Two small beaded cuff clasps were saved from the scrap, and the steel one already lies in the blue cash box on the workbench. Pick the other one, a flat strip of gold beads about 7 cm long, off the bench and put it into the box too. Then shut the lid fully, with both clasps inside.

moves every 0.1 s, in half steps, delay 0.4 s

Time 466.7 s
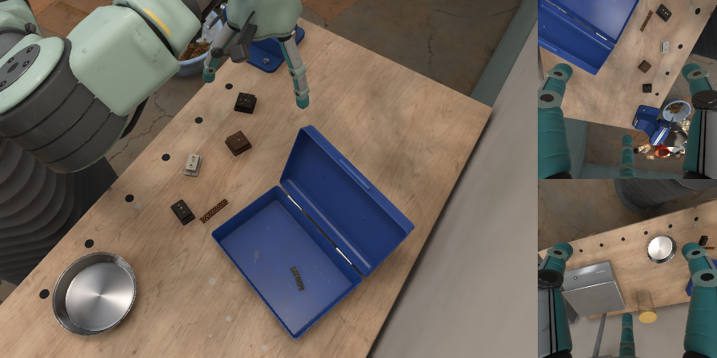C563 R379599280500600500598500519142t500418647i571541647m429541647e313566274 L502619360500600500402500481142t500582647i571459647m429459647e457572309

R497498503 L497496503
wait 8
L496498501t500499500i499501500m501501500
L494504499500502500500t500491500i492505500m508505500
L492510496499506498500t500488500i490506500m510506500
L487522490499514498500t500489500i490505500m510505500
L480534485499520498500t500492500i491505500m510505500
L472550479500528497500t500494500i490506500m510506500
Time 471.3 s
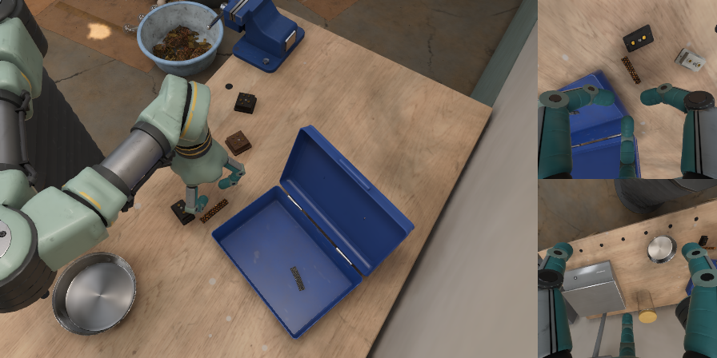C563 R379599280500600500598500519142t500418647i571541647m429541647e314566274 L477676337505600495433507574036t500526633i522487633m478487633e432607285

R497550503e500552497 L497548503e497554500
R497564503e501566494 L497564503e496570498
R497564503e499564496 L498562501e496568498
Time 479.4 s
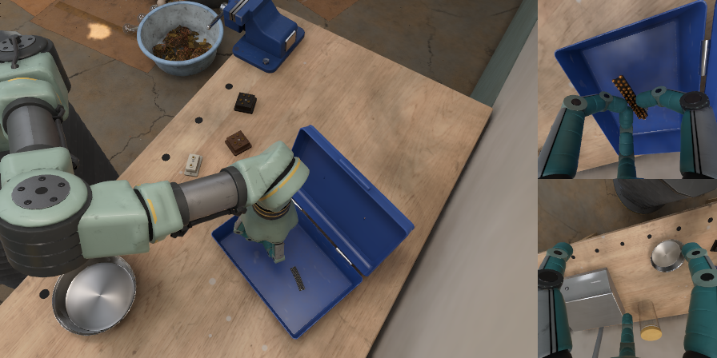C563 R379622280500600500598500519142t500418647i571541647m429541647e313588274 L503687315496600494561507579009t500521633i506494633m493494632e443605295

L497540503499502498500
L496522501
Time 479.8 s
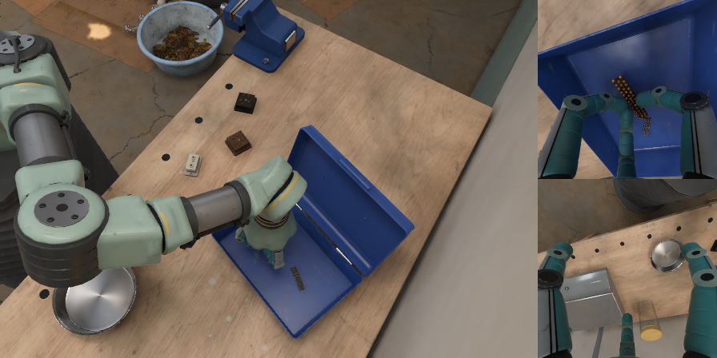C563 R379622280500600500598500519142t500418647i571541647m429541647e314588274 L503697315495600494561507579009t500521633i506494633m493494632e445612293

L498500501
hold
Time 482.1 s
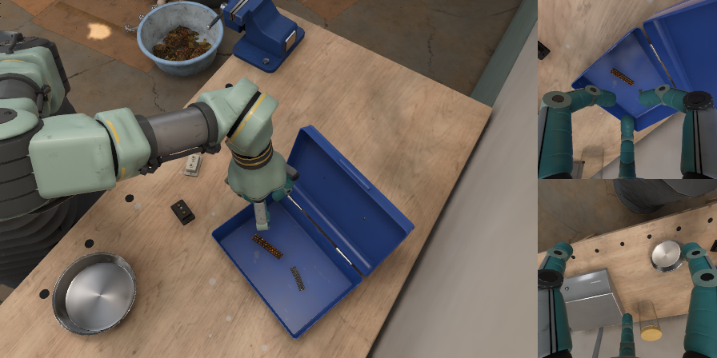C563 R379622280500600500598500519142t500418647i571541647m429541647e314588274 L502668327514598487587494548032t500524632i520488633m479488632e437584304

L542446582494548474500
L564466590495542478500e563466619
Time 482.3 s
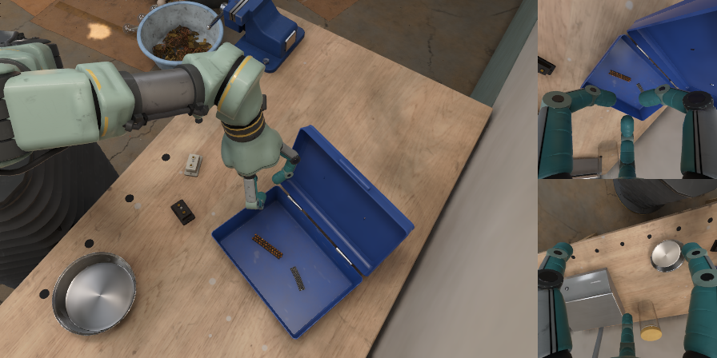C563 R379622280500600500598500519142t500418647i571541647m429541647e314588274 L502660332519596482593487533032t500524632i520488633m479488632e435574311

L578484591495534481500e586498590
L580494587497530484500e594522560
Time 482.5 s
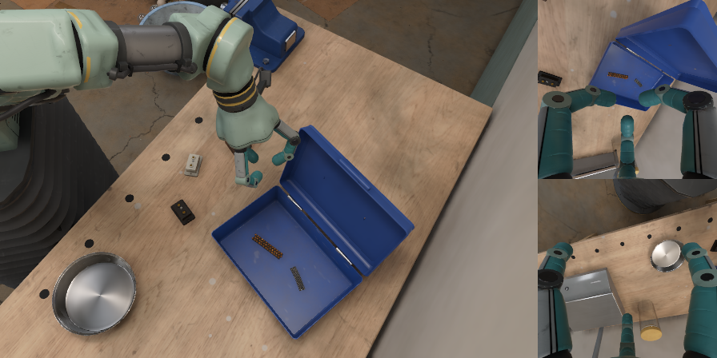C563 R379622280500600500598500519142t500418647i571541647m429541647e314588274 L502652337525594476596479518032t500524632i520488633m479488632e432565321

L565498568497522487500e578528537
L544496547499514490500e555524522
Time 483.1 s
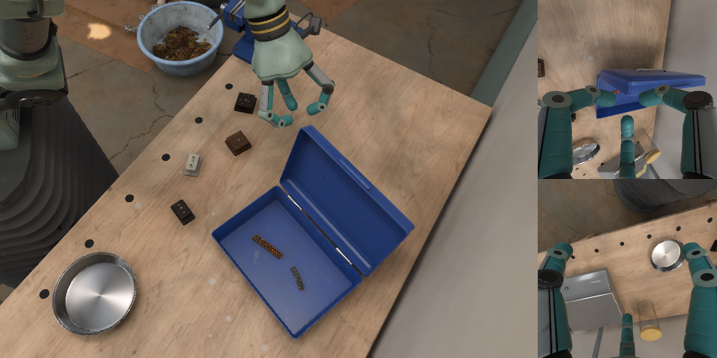C563 R379622281500600500598500519142t500418647i571541647m429541647e314589274 L518645357530588463592463487032t500524632i520488633m479488632e448559346

hold
hold
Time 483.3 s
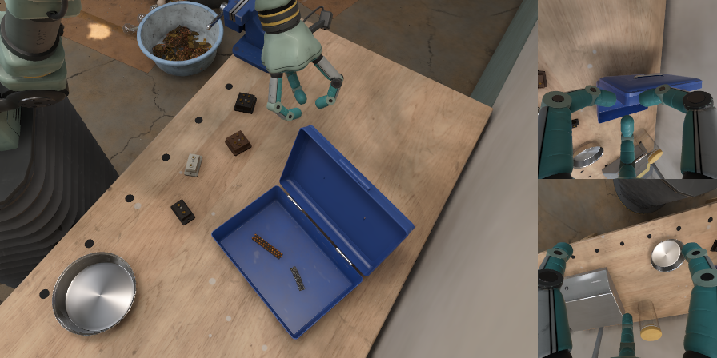C563 R379622280500600500598500519142t500418647i571541647m429541647e313589274 L521645360531587462591461485032t500524632i520488633m479488632e451560348

Le513520468
Le525540443
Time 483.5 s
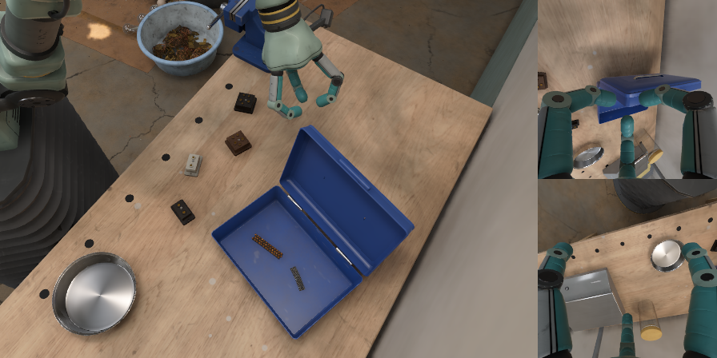C563 R378622280500600500598500519142t500418647i571541647m429541647e313589274 L521644360531587462591461485032t500524632i520488633m479488632e451560348

Le536558421
Le541568421
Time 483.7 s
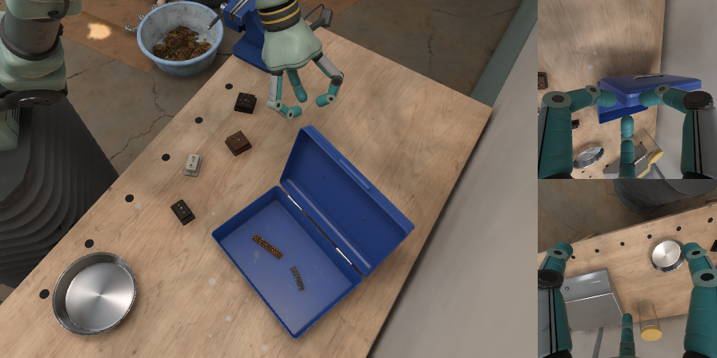C563 R379622280500600500598500519142t500418647i571541647m429541647e313589274 L521645360531587462591461485032t500524632i520488633m479488632e451560348

Le545574426
Le544580434
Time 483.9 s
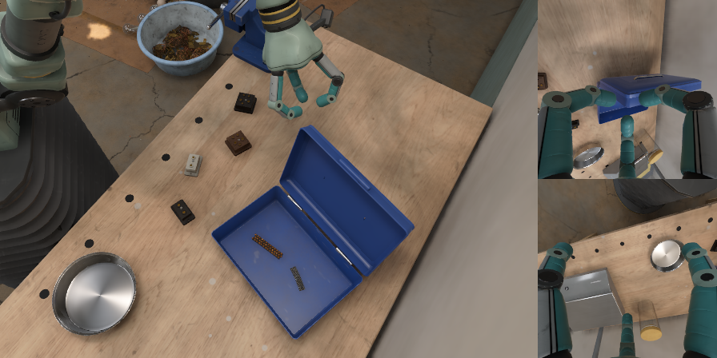C563 R379622280500600500598500519142t500418647i571541647m429541647e313588274 L521645360531587462591461485032t500524632i520488633m479488632e451561347

L498496504e547588438
Le558610426
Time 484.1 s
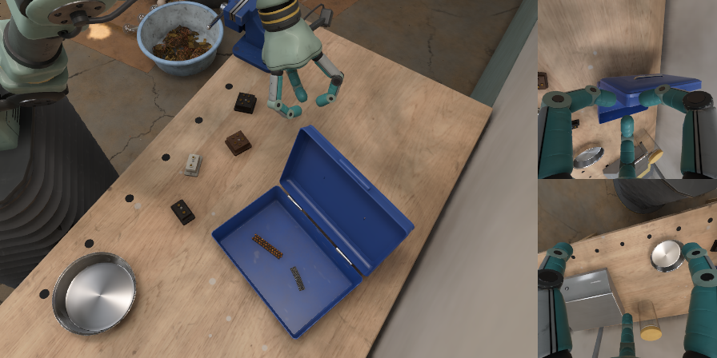C563 R379622281500600500598500519142t500418647i571541647m429541647e313589274 L521644360531587462591461484032t500524632i520488633m479488632e454565341

Le563624426
Le547596456
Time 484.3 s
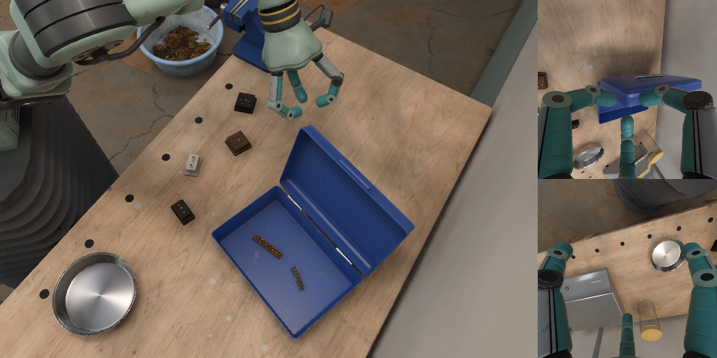C563 R379622280500600500598500519142t500418647i571541647m429541647e313588274 L521645360531587462591461484032t500524632i520488633m479488632e457570335

Le541584471
Le537580479
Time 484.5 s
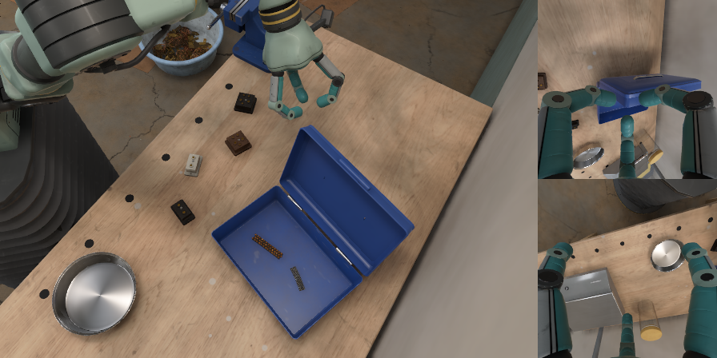C563 R379622280500600500598500519142t500418647i571541647m429541647e313588274 L521644360531587462591461485032t500524632i520488633m479488632e458572333

Le536578483
Lt500508500i507496500m493496500e527562488
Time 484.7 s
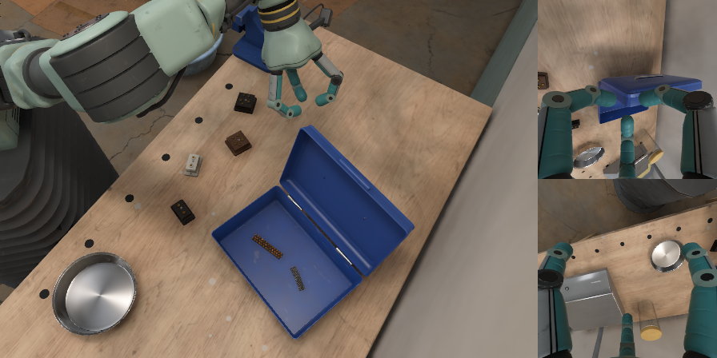C563 R378622281500600500598500519142t500418647i571541647m429541647e313588274 L521644361531587462591461485032t500524632i520488633m479488632e464583326

L499500498t500511506i515492510m486492511
L498504494497502500500t500519513i518490513m482490514
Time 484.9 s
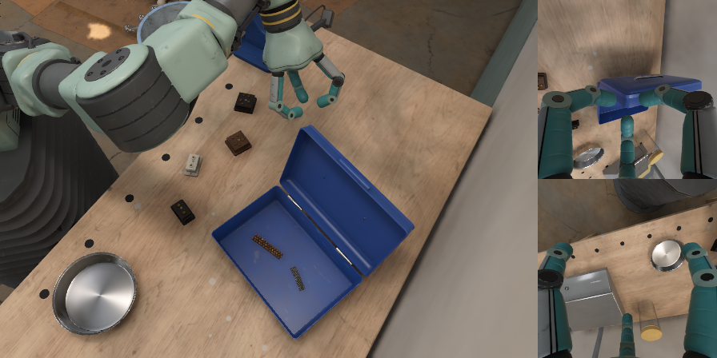C563 R379622280500600500598500519142t500418647i571541647m429541647e313589274 L521645360531587462591461484032t500524632i520488633m479488632e467590323

L498508491t500514512i514492511
L498518486
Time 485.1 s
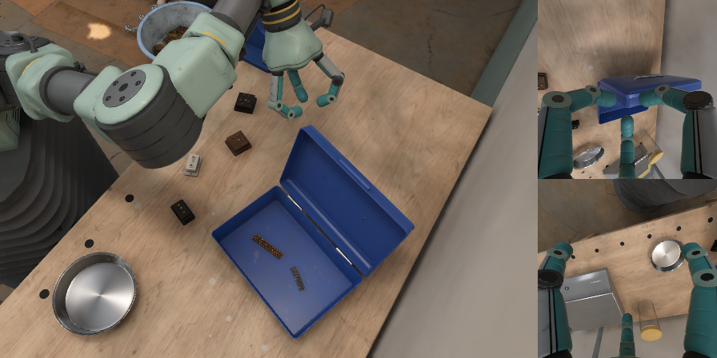C563 R379622280500600500598500519142t500418647i571541647m429541647e313588274 L521644360531587462591461484032t500524632i520488633m479488632e470596321

L501528479499500498500
L503542469
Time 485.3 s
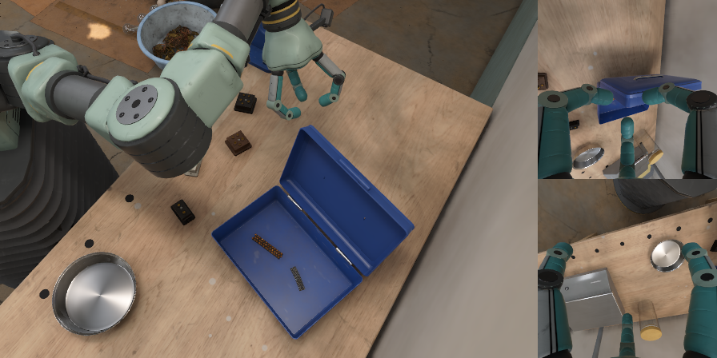C563 R379622281500600500598500519142t500418647i571541647m429541647e313588274 L521645360531587462591461485047t500531634i527484636m473484636e472600321

L504550461503502497500t500502500
L500542456510504494500t500502500
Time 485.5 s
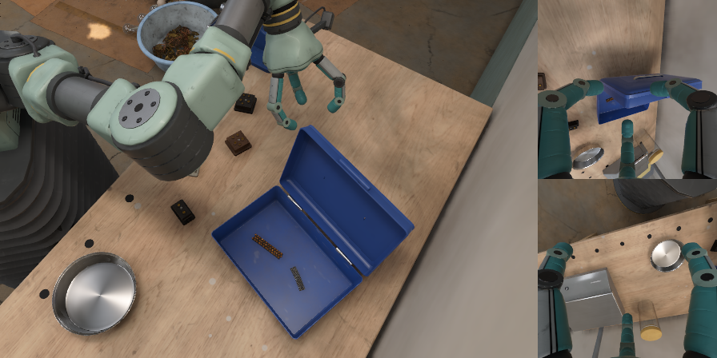C563 R379622280500600500598500519142t500418647i571541647m429541647e313588274 L521645359531587461591461484072t500543644i539478645m461478645e472601321

L487522453524508488500
L470500452534512485500
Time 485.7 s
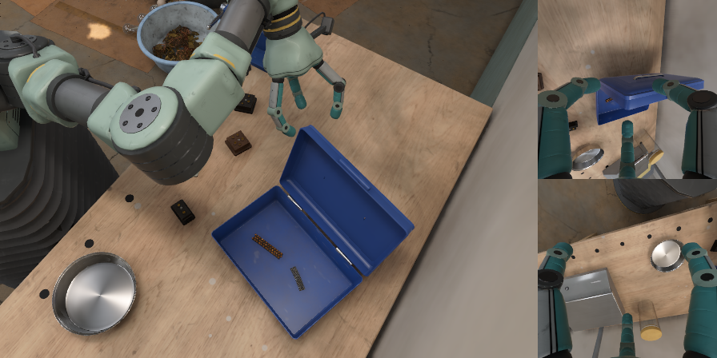C563 R379622281500600500598500519142t500418647i571541647m429541647e313588274 L521648358531587461591460484076t500545647i541476647m460477646e472603319

L453486443543514483500
L440486438546512483500
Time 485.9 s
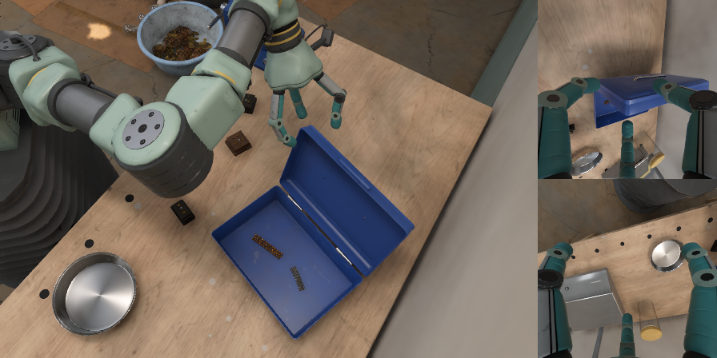C563 R379622280500600500598500519142t500418647i571541647m429541647e313588274 L522652355531587461590460484077t500545646i541476647m460477646e472607316

L435490432547510484500
L434498433545506486500
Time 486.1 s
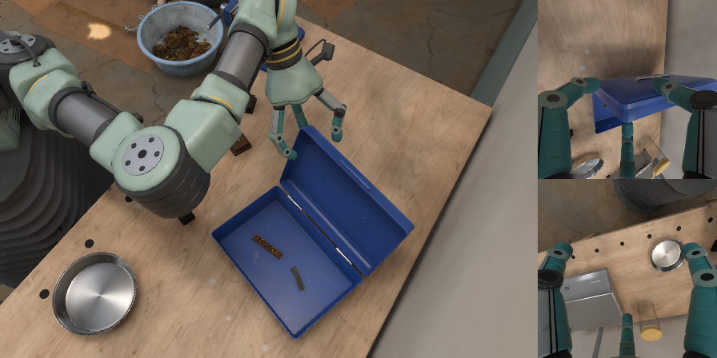C563 R379622280500600500598500519142t500418647i571541647m429541647e313588274 L522655351533588465589459481078t500547646i541476647m460477646e469613311

L435508434544504487500
L436518439541500487500
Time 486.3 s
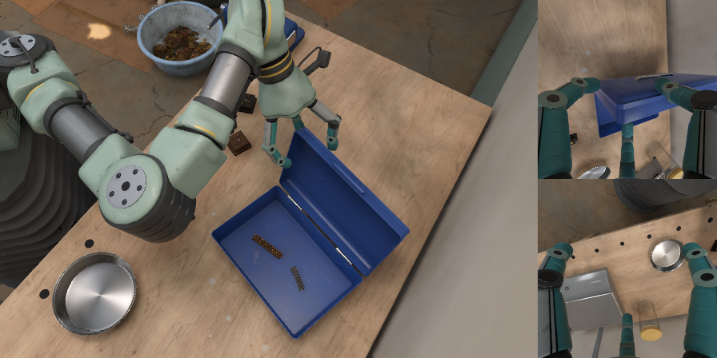C563 R379622281500600500598500519142t500418647i571541647m429541647e313588274 L519654347536589474586457473078t500548646i541476647m460477646e464618304

L437528440539496488500e403646474
L438538445537494488500
